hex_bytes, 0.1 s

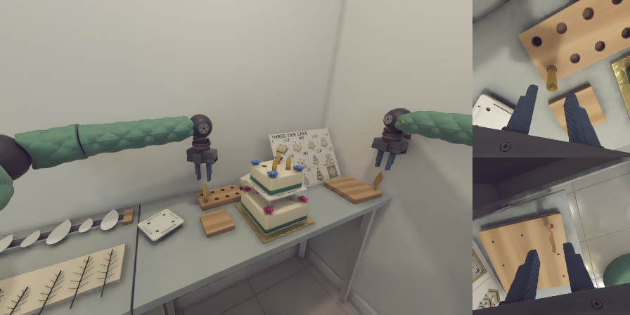R 662 313 729, 0 100 0, 34 0 -94, 30. L -133 325 641, 0 100 0, 96 0 -27, 34. Base. Head 4 20. Camera 467, 0 35 94, 100 0 0

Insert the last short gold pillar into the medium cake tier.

800800800800800800B937F880285B800800800B10800800800800800
